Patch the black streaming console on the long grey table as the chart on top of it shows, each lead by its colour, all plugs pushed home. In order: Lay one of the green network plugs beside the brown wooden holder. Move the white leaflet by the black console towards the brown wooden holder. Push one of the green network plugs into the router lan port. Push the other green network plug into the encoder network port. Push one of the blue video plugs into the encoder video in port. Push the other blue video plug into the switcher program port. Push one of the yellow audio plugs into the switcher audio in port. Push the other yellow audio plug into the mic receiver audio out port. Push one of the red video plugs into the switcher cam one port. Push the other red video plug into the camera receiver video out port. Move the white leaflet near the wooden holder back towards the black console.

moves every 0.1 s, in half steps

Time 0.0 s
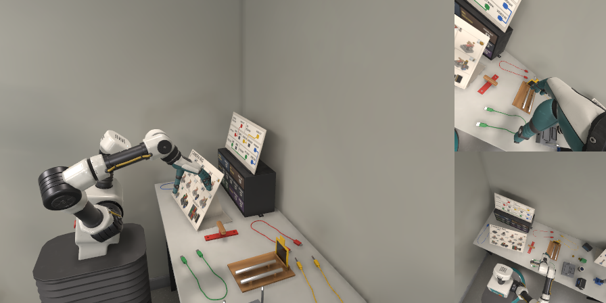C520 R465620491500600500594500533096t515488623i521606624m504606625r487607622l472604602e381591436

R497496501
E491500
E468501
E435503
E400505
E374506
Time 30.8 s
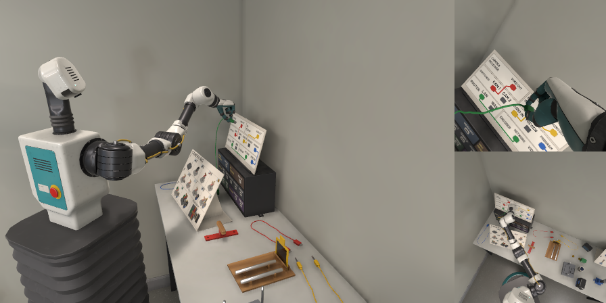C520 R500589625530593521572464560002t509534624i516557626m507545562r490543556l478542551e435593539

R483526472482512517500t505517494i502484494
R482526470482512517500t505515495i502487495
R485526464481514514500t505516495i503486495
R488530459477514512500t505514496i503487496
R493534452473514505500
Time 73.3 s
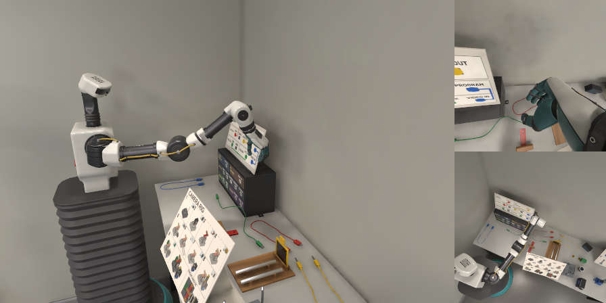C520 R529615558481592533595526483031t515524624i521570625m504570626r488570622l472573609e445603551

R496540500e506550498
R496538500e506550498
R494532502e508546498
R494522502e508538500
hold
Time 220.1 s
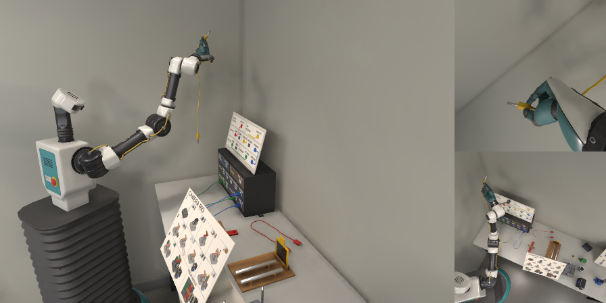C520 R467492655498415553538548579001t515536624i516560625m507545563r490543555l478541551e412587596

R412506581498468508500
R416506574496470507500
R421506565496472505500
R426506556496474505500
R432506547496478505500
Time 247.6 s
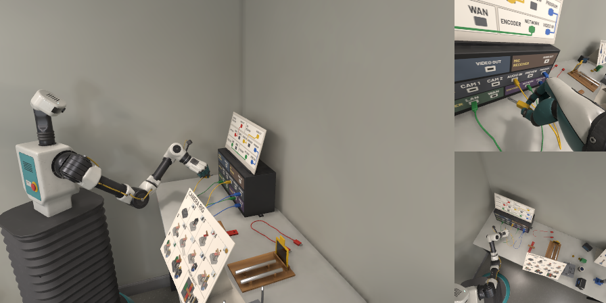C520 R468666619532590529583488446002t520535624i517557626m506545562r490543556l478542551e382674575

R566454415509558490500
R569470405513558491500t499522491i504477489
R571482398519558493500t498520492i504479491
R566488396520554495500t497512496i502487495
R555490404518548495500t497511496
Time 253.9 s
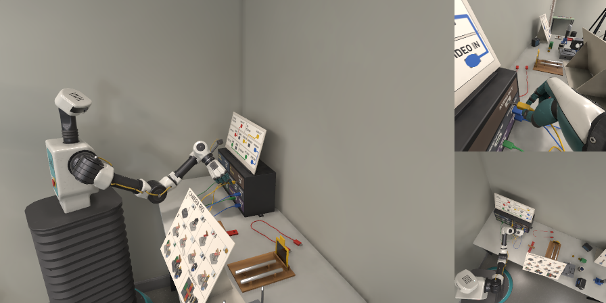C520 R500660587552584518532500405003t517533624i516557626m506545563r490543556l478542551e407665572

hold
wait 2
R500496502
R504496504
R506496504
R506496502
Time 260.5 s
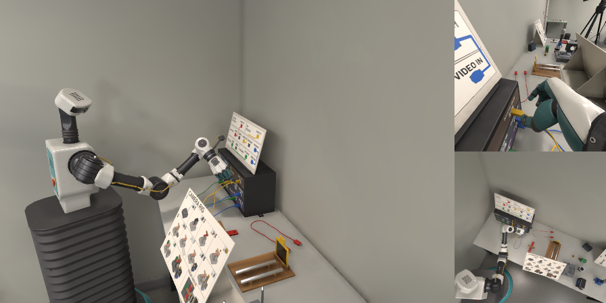C520 R502653584557581512525497403021t515522624i515573626m506543574r490540566l478539559e409660573

R477450418490522472500
R480458402483526468500
R484464396479528466500
R486472402475526470500
R487478416476522476500
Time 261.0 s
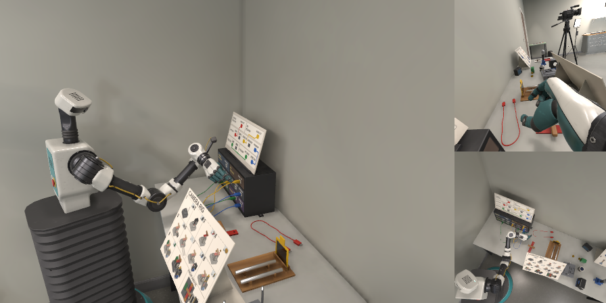C520 R499644559576563485500477403021t515522624i515573626m506543574r490540566l478539559e408670562

R491484436480516484500
R493488458486512490500
R496492480490506494500
R496496494
hold
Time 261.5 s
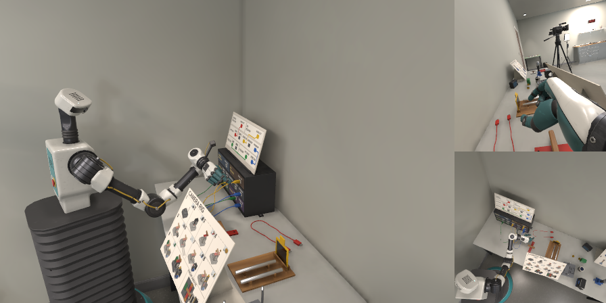C520 R498642550579556475492468405021t515522624i515572626m506543574r490540566l478539559e409674555

hold
hold
R498490500
R496478500e502478498
R496462500e498462498
R496448500e498446498
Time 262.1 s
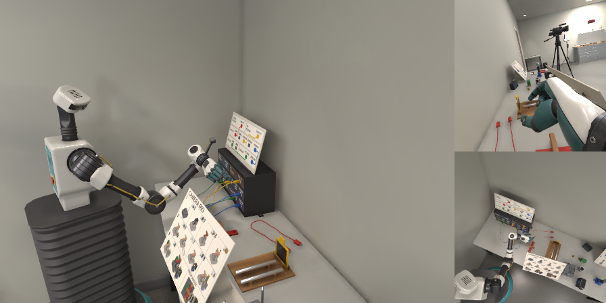C520 R498637550579556475492468405021t515522624i515572626m506543574r490540566l478539559e409670556

R496444500e500444500
R496444500e500444500
R496448500e500446498
R498454502e498450498
R498454502e498452498
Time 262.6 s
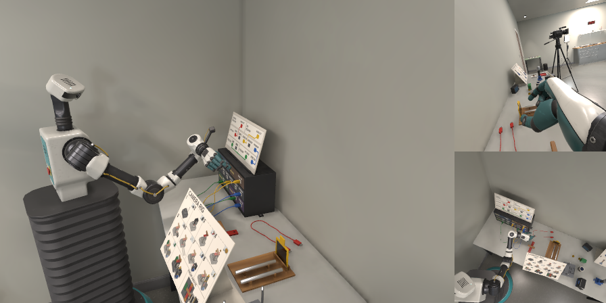C520 R498624550579556475492468405021t515522624i515572626m506543574r490540566l478539559e408656556

R496456500e498454498
R496456500e498454496
R496456500e498452496
R498454500e500452498
R498454500e500454498
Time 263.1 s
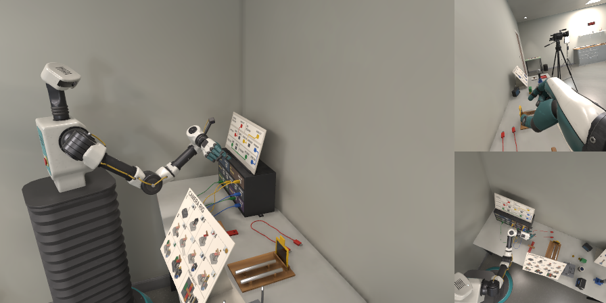C520 R498613550579556475492468405021t515522624i515572626m506543574r490540566l478539559e407644555

R498458500e500456498
R496464500e498460496
R496476502e496470496
hold
R496496500
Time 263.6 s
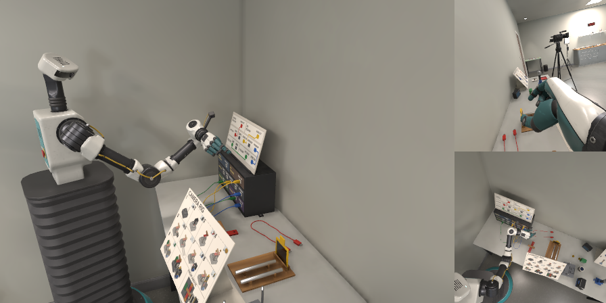C520 R498607551579556475492468405021t515522624i515572626m506543574r490540566l478539559e406636555

hold
hold
hold
B500500501
B499498504
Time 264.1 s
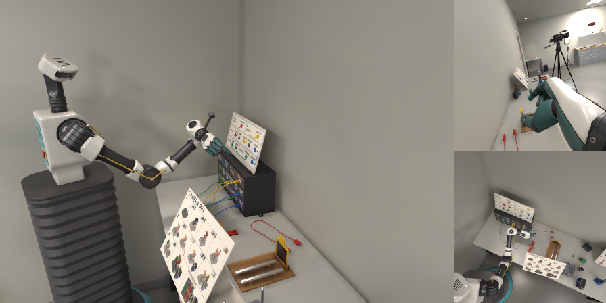C520 R498607551579556475492468405021t515522624i515572626m506543574r490540566l478539559e407636555

B496495508
B492492514
B489490520
B486487526
B483484531
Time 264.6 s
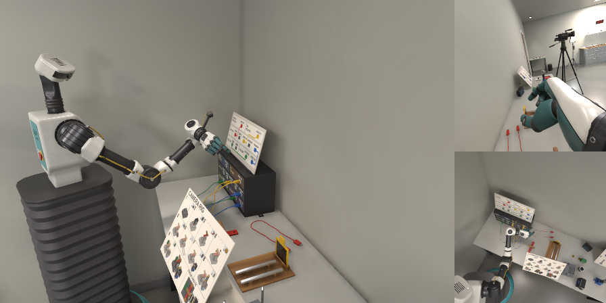C520 R498607555581556480499468405021t515522624i515572626m506543574r490540566l478539559e406636554

B481481536
B479478541
B476476546
B474474550
B472471554
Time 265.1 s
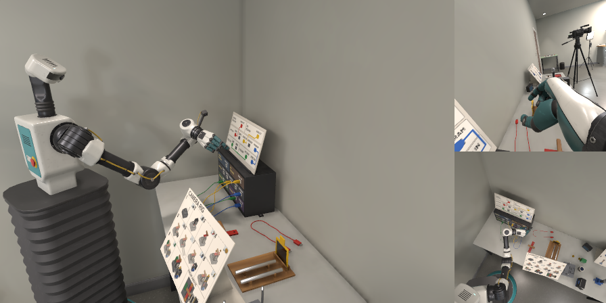C520 R496607567583556493514468406021t515522624i515572626m506543574r490540566l478539559e405636551

B470469557
B468468561
B467466564
B466464566
B465463568
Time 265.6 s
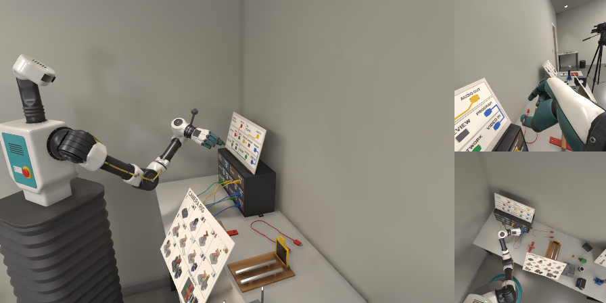C520 R489607582582556512534468412021t515522624i515572626m506543574r490540566l478539559e405636546

B464462571
B464461572
B463460573
B463461572
B463461573
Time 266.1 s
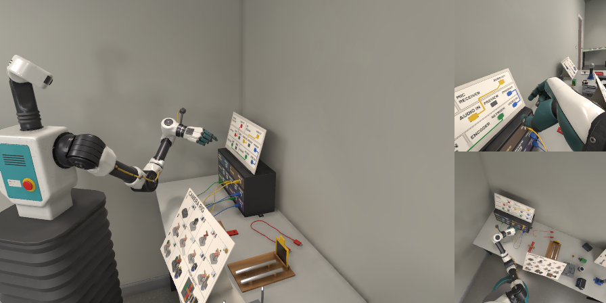C520 R478607597576556533556468423021t515522624i515572626m506543574r490540566l478539559e405636541

B463461573
B464462571
B464462570
B466463567
B466464566
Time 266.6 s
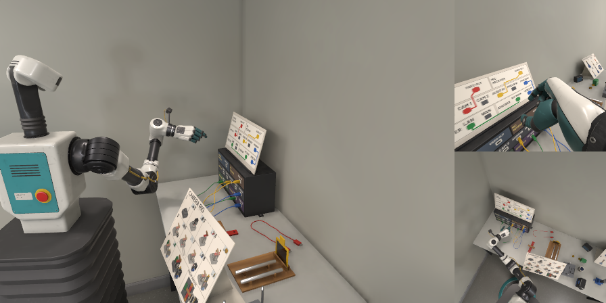C520 R463607609566556551573468440021t515522624i515572626m506543574r490540566l478539559e407636536

B468467562
B469469560
B471470556
B473472552
B475474548
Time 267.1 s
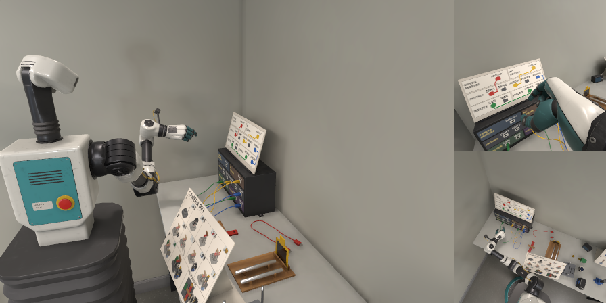C520 R449607615554556563584468456021t515522624i515572626m506543574r490540566l478539559e409636533

B478477544
B480480539
B482483534
B485486528
R495496497 B488488523
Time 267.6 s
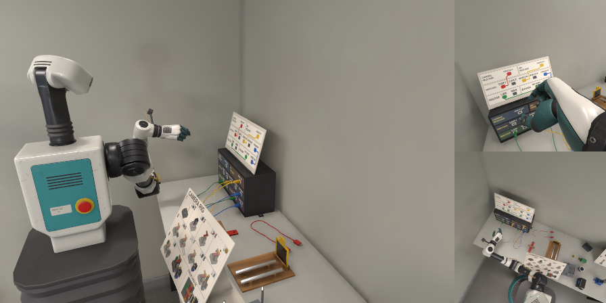C520 R440607618546556569589468467021t515522624i515572626m506543574r490540566l478539559e411636531

B491491518
B493494512
B496496506
hold
hold
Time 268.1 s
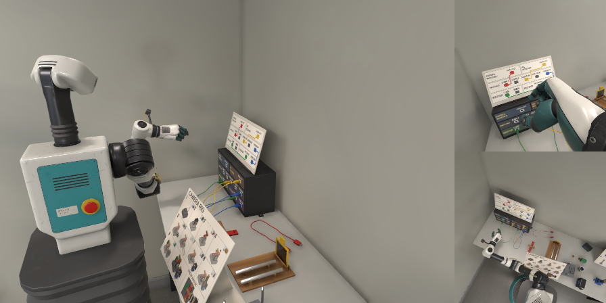C520 R439607618543556571590468470021t515522624i515572626m506543574r490540566l478539559e412636530

hold
hold
hold
hold
E490500
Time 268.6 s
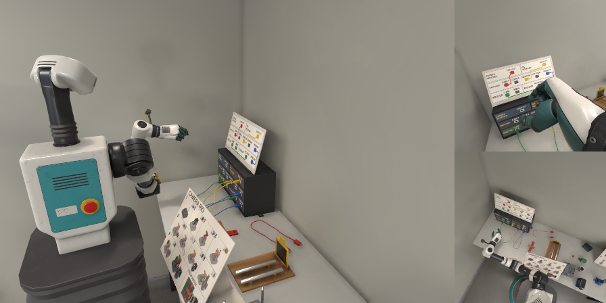C520 R439607618543556571590468470021t515522624i515572626m506543574r490540566l478539559e412636530

E466501
E431503
E398505
E375506
E370506
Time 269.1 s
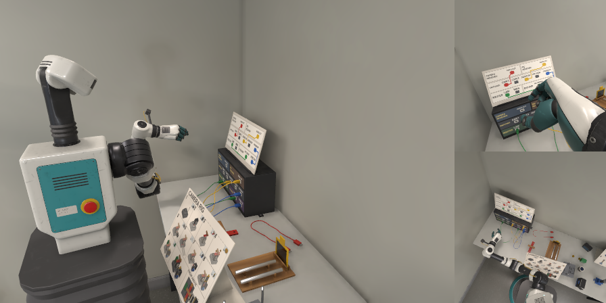C520 R438607618543556571590468470021t515522624i515572626m506543574r490540566l478539559e412636530

E381506
E409504
hold
hold
hold
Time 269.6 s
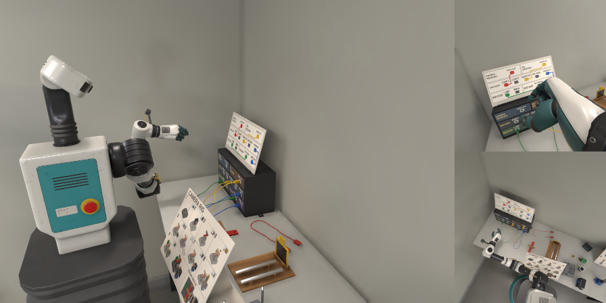C520 R439607618543556571590468470021t515522624i515572626m506543574r490540566l478539559e412636530

hold
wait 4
Rt500495501i499506501
Rt500484502i499518501
Rt500473500i500527499
Rt500473498i501525497
